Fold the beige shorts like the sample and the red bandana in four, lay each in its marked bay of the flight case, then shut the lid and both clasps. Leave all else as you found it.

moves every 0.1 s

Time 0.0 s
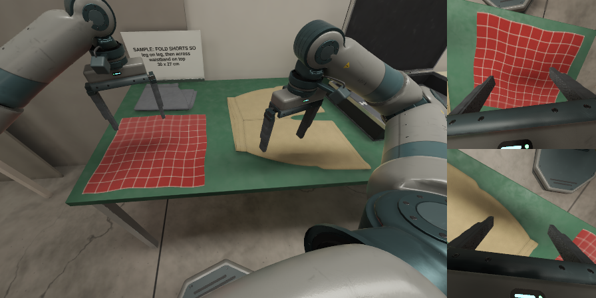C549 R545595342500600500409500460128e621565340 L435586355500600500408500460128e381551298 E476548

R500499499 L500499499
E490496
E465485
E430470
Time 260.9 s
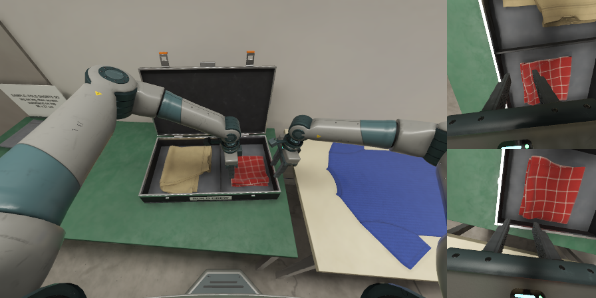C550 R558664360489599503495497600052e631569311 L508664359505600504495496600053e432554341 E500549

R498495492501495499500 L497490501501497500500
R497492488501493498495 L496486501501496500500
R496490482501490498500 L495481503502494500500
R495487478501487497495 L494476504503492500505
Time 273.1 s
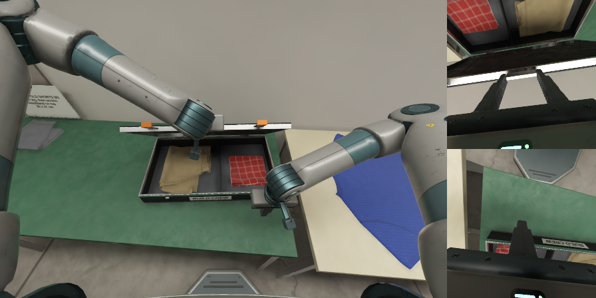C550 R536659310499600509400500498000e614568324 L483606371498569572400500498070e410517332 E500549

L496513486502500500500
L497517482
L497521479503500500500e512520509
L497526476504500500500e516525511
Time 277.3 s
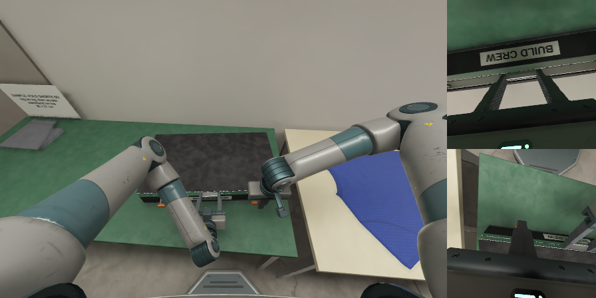C550 R535663318500600509400500498000e613567325 L484677337498544590400500498070e439601330 E500549

R497521519
R497523514
R498523508
R499524502
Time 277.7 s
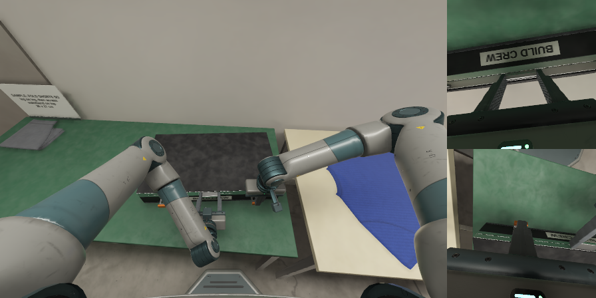C550 R534671325500600508400500498000e612571325 L484677337498544590400500498070e439601330 E500549

R499524499
R499523498
R499522498
R499519498
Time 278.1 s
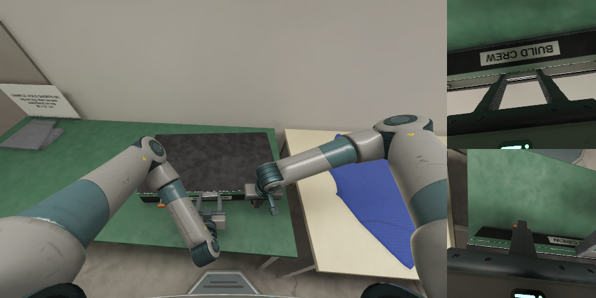C550 R534679325500600509400500498000e611576324 L484677337498544590400500498070e439601330 E500549

R499516496
R499511497
R499508497
hold
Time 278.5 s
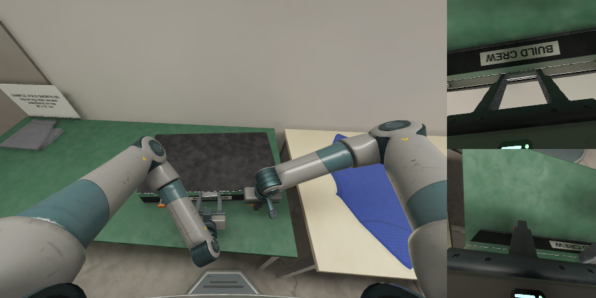C550 R534683324500600509400500498000e611580324 L484677337498544590400500498070e439601330 E500549

hold
hold
hold
R499500499
R499501499
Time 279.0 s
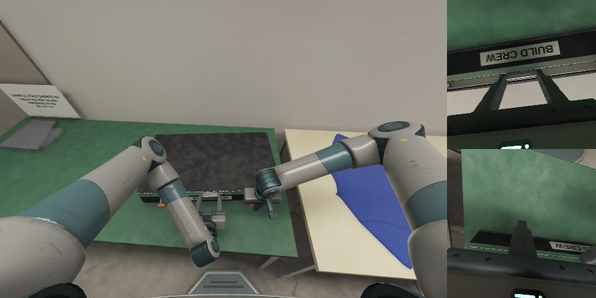C550 R534684324500600509400500498000e611580324 L484677337498544590400500498070e439601330 E500549

R499504499
R499507499
R499510499
R499513499
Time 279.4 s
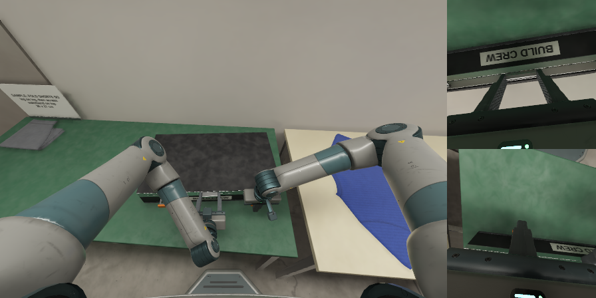C550 R534686324500600509400500498000e610581323 L484677337498544590400500498070e439601330 E500549

R499515502499500500500e495505501
R499515506
R499514510498500500500
R499512512
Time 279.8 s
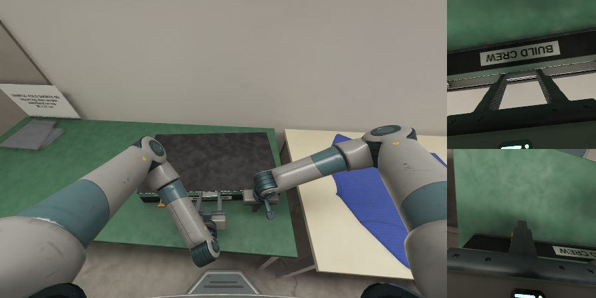C550 R534692326500600507400500498000e609583324 L484677338498544590400500498070e439601330 E500549

R499510513
R499508513499500500500
R499506512
R499504511499500500500
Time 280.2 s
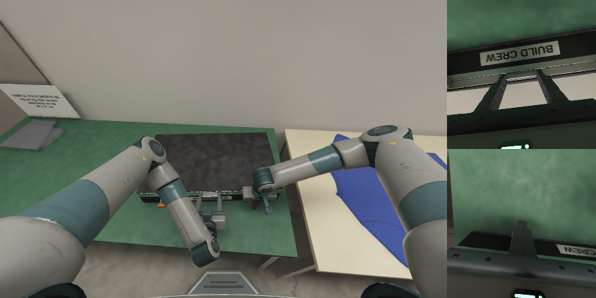C550 R534694330500600506400500498000e607584324 L484677337498544590400500498070e439601330 E500549

R499502508
R499501507
hold
R499499503
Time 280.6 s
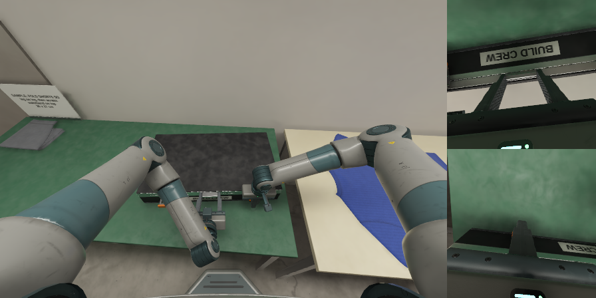C550 R534695332500600505400500498000e607584325 L484677337498544590400500498070e439601330 E500549

hold
hold
hold
hold
R499499500
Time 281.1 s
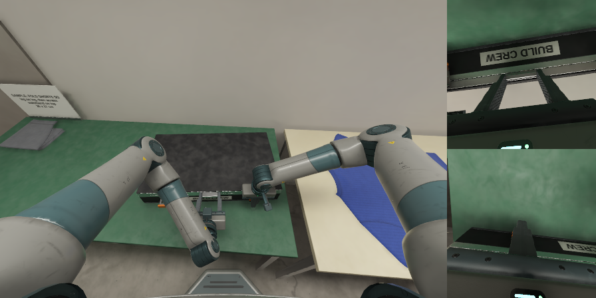C550 R534695333500600505400500498000e606584325 L484677337498544590400500498070e439601330 E500549

R499499502
R499499503
R499499503
R499499502
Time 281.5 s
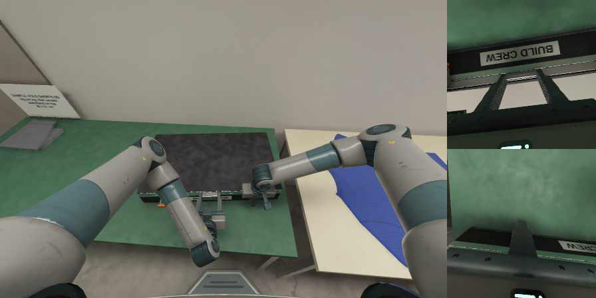C550 R534695333500600505400500498000e606583325 L484677337498544590400500498070e439601330 E500549

hold
hold
R500499504
hold
R499499506
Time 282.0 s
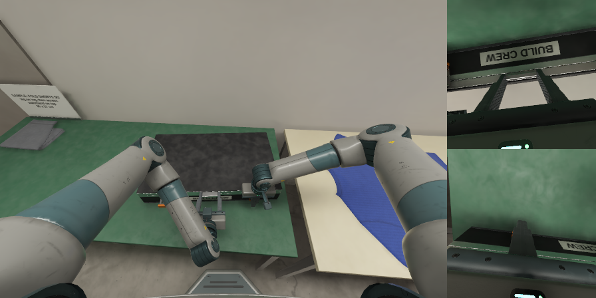C550 R534695334500600504400500498000e606583325 L484677338498544590400500498070e439601330 E500549

R499499507
R499499508
R499499509
hold
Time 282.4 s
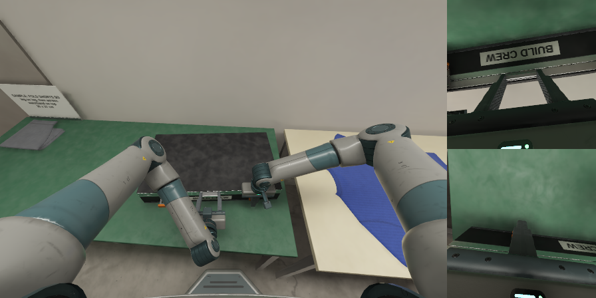C549 R534695334500600503400500498000e606583326 L484677338498544590400500498070e439601331 E500549

hold
hold
R499499507
R499499505
R499498499
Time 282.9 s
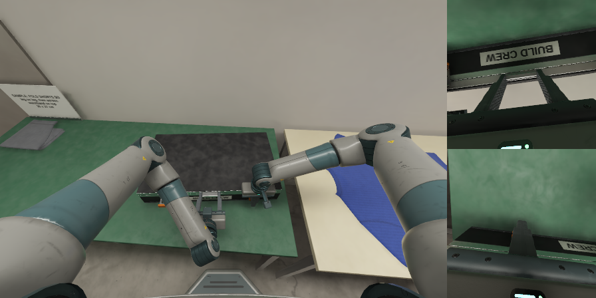C549 R534695334500600503400500498000e606583326 L484677338498544590400500498070e439601331 E500549

R499497492
R499495484
R500493476501500500514
R501490472501500500511 L498499500
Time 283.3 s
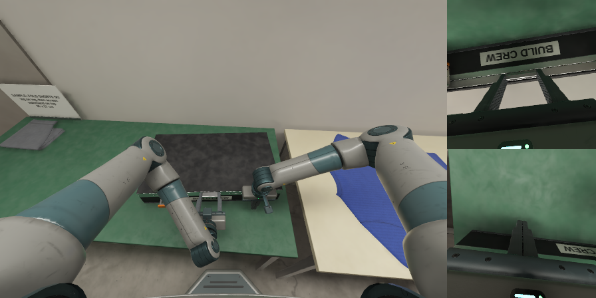C550 R534694329500600505400500498013e607584324 L484677337498544590400500498070e439601330 E500549

R502486471502500500529
R502480470 L498498500e495500500
R503474470502500499521 L498497500e491503498
R503468473502500499500 L498495500e486505497
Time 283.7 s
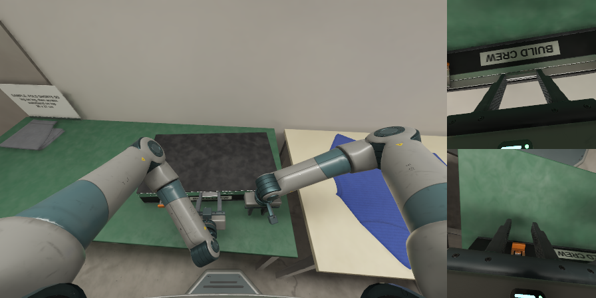C550 R535688320500600507400500498047e610583323 L484677337498545590400500498070e438601330 E500549

R502465476502500500521 L499494500e483507496
R502462481 L499493500e480509494
R502462483501500500517 L499493500e478511492
R502463487 L498493500e480509493
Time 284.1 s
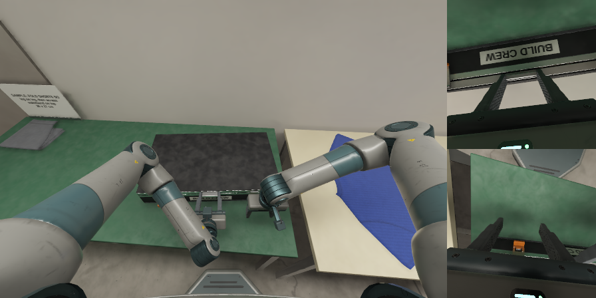C550 R536676314499600509400499498085e613579322 L484676337498545589400499498070e433604328 E500549

R501466490500500499505 L498492500e485506495
R501473493 Le491503497
R500480496
R499488497
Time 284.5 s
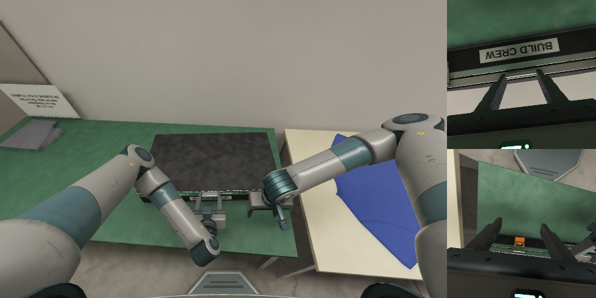C550 R536668312500600509400500498090e614574323 L484675338498545589400500498070e429606326 E500549

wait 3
R499499499
hold
L499497499501501500490
L499499499e496502498
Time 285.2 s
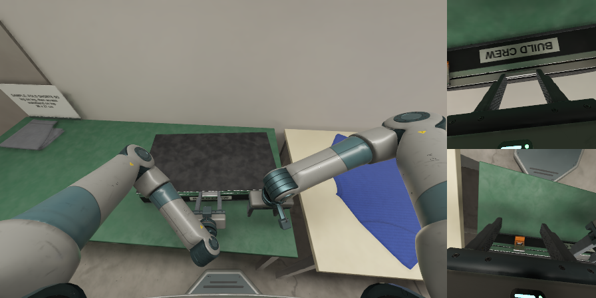C550 R536667312500600509400500498090e614573323 L484675338498545589400500498070e429606326 E500549

L499500499e493505496
L499502499e490508494
L498502499501501500516e490507494
Le492505495
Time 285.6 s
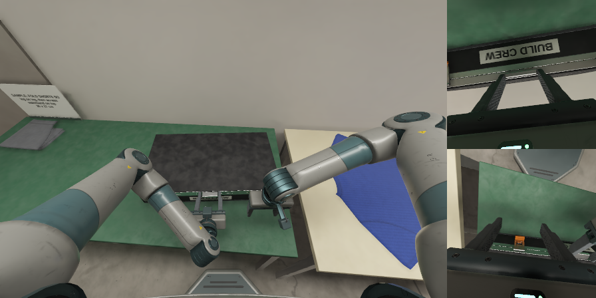C550 R536667312500600509400500498090e614573323 L484676338498544590400500498085e427609325 E500549

hold
hold
L500500499
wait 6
L500499500
hold
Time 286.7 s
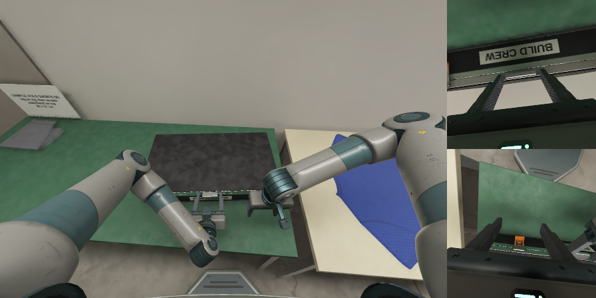C550 R537667312500600509400500498090e614573323 L484676338499544590400500499086e426609324 E500549

hold
L499499498
L499498497499500500500e493504496
L499497495498500500500e489506494
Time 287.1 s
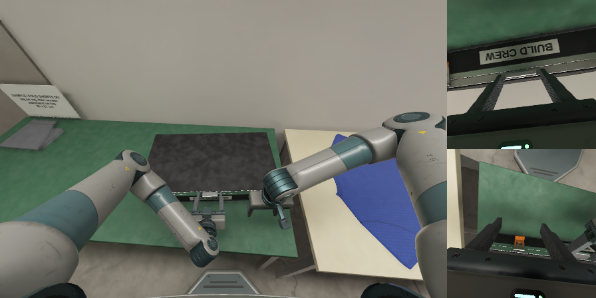C550 R536667312500600509400500498090e614573323 L484676338499544590400500499086e425609324 E500549

L499496493497500500500e487506494
L499494490496500499500e487505494
L498492489495500499500e486504494
L498490488494500500500e484503495
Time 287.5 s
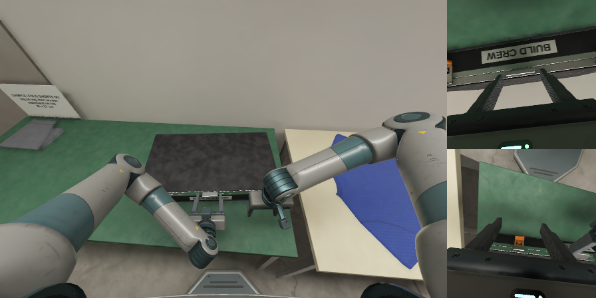C550 R537667312500600509400500498090e614573323 L484675335499548588400500499086e421611322 E500549

L497489487492500500489e483502494
L495489488489500500500e476500494
L492488489485500500481e468496493
L485487491481500499500
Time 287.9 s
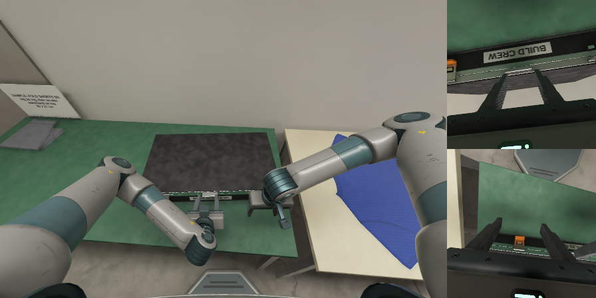C550 R536667312500600509400500498090e614573324 L482671331498560580400499498061e415612320 E500549

L479485492479500499486
L471485493478500499500
L467486493478500499487e448462501
L463489493478500499500e446458498
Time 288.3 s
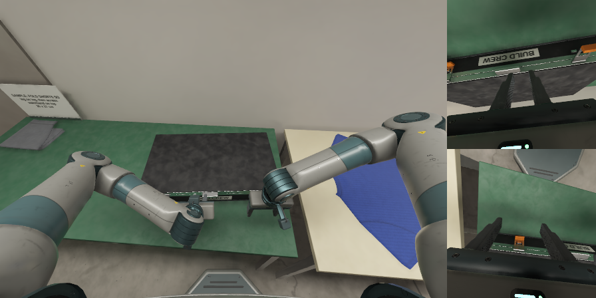C550 R537667312500600509400500498090e615573323 L475668330499575566400500498034e400604320 E500549

L461492492478500499489
L457496492479500500500
L454498491479500500490
L450499491480500500500e440456476
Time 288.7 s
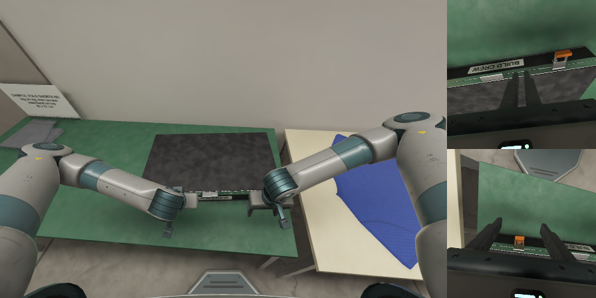C550 R537667312500600509400500498090e615573323 L460666327499590544400499499013e382591316 E500549

L447499491480500499487e441454471
L448499491480500499500
L452500491481499499500
L460501492483499499500
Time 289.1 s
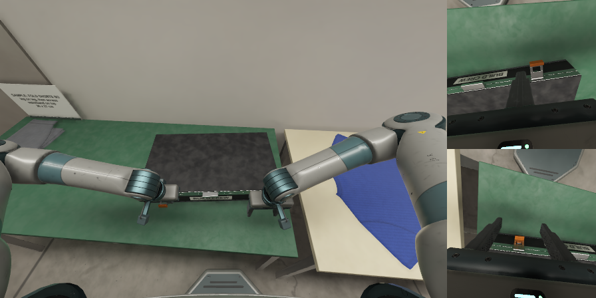C550 R537667312500600509400500498090e615573323 L444666325499597524400500499000e365578307 E500549

L468504492486500499500
L476509493489500500500
L482514494492500500500
L489519495494500500500
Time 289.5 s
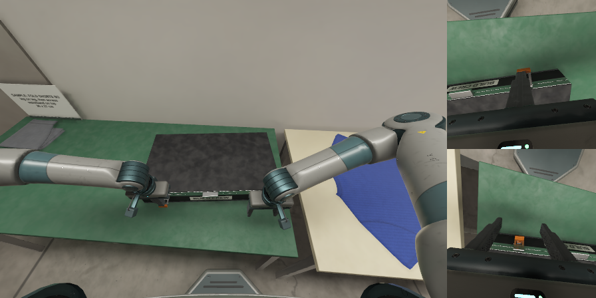C550 R537667312500600509400500498090e615573324 L436669323500599512400500499000e358573301 E500549

L494521496496500500500e503505501
L498522497
L500522498498500500500
L500520498
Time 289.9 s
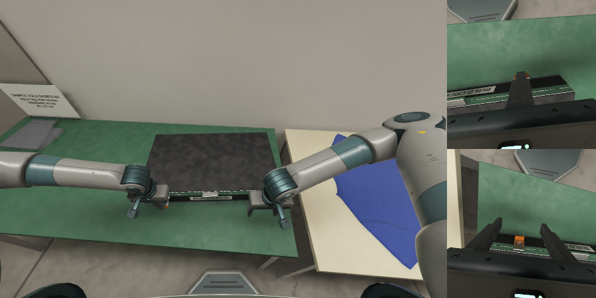C550 R537667312500600509400500498090e615573324 L435677323500600509400500499000e359575301 E500549

L500518498
L500515498
L501513497
L501510497
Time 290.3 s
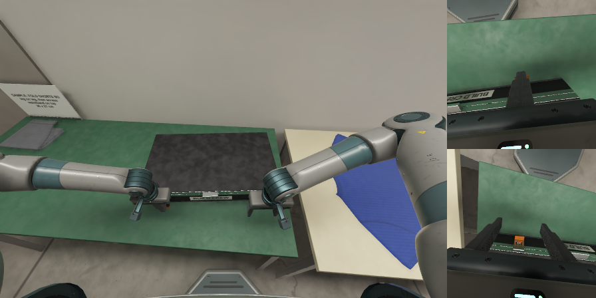C550 R537667312500600509400500498090e615573323 L435682322500600508400500499000e360578301 E500549

L501508497
L500505498
L500503498
hold
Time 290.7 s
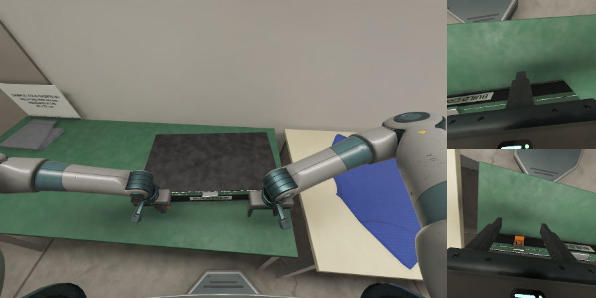C550 R537667312500600509400500498090e615573323 L435684322500600509400500499000e360580301 E500549

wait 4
L501499499
L502499499
hold
hold
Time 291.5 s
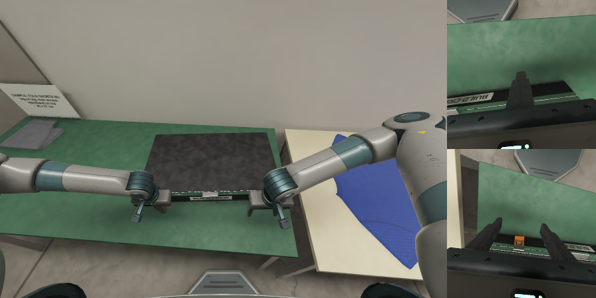C550 R537667312500600509400500498090e615573324 L435684322500600509400500499000e360580301 E500549

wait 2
L500500499
L500501499
L500503499
L500506499
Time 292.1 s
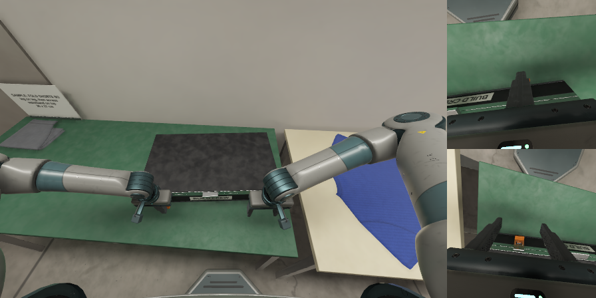C550 R537667312500600509400500498090e615573324 L435684322500600509400500499000e360580301 E500549

L501509499
L500511499
L500513502
L500514505499500500500
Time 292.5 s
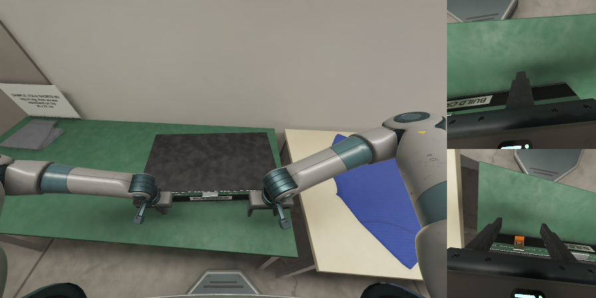C550 R537667312500600509400500498090e615573324 L435688322500600508400500499000e361582301 E500549

L501515508
L501514510498500500500
L501512512
L500510513499500500500e509500510
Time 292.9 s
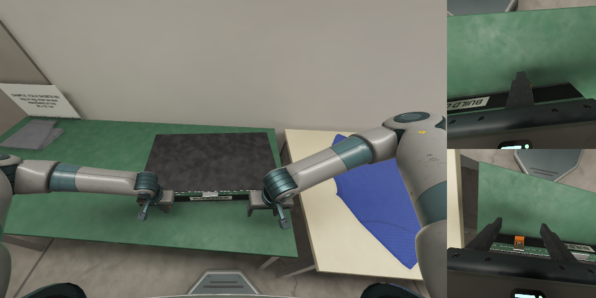C550 R537667312500600509400500498090e615573323 L435693325500600506400500499000e363584302 E500549

L500507513499500500500e509499510
L500505512
L500503510
L500501509
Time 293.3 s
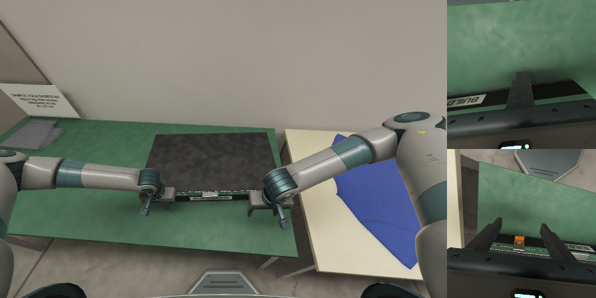C550 R537667312500600509400500498090e615573323 L435695329500600505400500499000e365584305 E500549

L500500508
L500499507
L500499506
L500499506
